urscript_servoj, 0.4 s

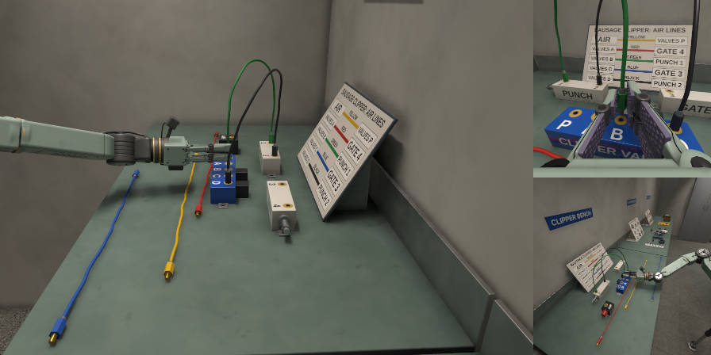R joints 63 109 -105 114 -8 -39 -62, 913 -30 97, 98 17 -7, 17 -99 2, 14. Torso joints 567. Base. Camera 934 -1074 452, 8 92 -38, 100 -8 2
servoj([1.1042, 1.9069, -1.8311, 1.9893, -0.1375, -0.6787, -1.0892])
rq_move(225)
set_torso([0.567])
set_base([0.000, 0.000, 0.0000])

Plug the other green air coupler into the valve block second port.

servoj([1.1013, 1.8873, -1.8399, 1.9883, -0.1563, -0.6855, -1.0906])
rq_move(255)
